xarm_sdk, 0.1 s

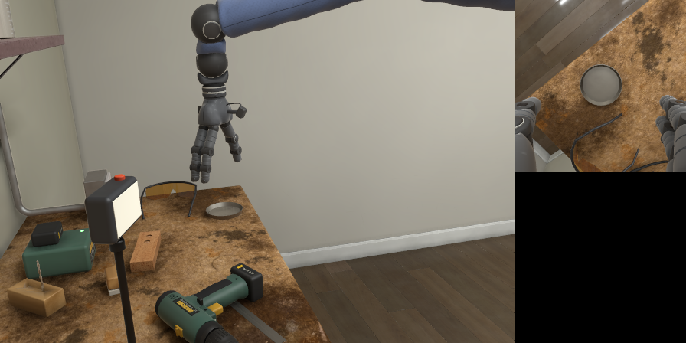R 883 -634 1036, 0 0 -100, 38 93 0, 152, tips 0 -92 177, 15 90 178, -15 90 178. Camera 647 535 1393, 11 -95 -31, -99 -10 -5
arm.set_servo_cartesian([883.4, -634.4, 1035.9, 179.9, 0.0, 157.9])
arm.set_gripper_position(850)
arm.move_thumb(0.0, -91.8, 176.7)
arm.move_index(15.2, 90.2, 178.2)
arm.move_middle(-15.2, 90.2, 178.2)

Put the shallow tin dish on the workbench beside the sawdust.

arm.set_servo_cartesian([883.3, -634.1, 1031.7, 179.9, 0.0, 157.9])
arm.move_thumb(0.0, -89.3, 176.7)
arm.move_index(15.2, 87.7, 178.2)
arm.move_middle(-15.2, 87.7, 178.2)
